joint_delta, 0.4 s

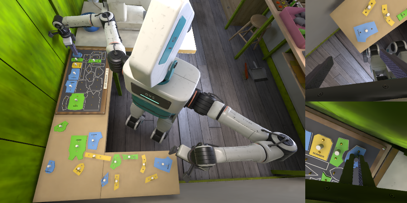R joints 92 141 -97 82 -91 83 166, -43 -720 42, 0 0 -100, -71 -70 0, 12. L joints 143 70 -121 133 -65 93 -121, 300 279 200, 0 0 -100, 0 -100 0, 128. Torso joints 299. Base. Camera 426 100 958, -39 -12 -91, -46 88 9

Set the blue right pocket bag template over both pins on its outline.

R503500494500498495500514 B500500500
